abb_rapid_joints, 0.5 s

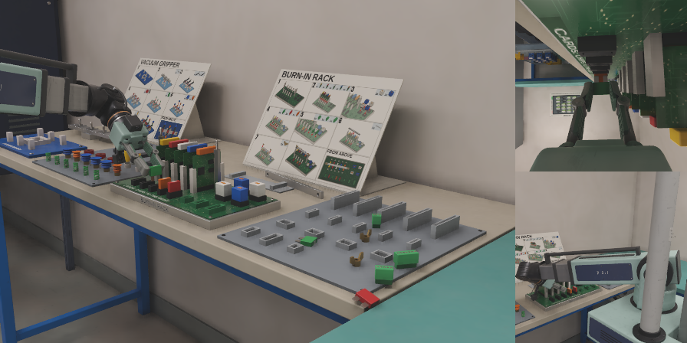R joints -23 78 55 56 -51 -101 -67, 566 28 69, 0 -82 -57, 100 0 0, 28. Torso joints 679. Base. Camera -149 -1077 390, 67 70 -25, 73 -69 0
MoveAbsJ [-22.6,78.4,54.9,55.8,-50.7,-101.4,-67.3], vmax, fine, tool0;
g_MoveTo 27.8;
Set_torso [679.3];
Set_base [0.0,0.0,0.0];

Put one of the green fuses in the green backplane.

MoveAbsJ [-22.6,78.0,55.2,56.1,-50.5,-100.9,-66.8], vmax, fine, tool0;
g_MoveTo 0.0;
Set_base [-0.2,0.0,0.0];
